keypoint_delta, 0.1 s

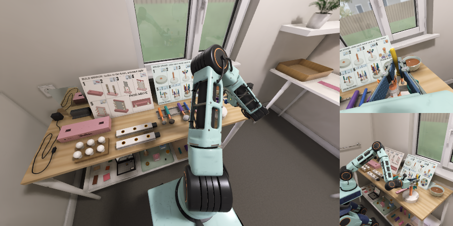R 354 420 637, -17 15 97, 98 -1 17, 12. Base. Head -18 47. Camera 624, 0 73 69, 100 0 0

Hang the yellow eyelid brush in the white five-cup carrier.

R499508500512504502488504498 B500500500 E501500
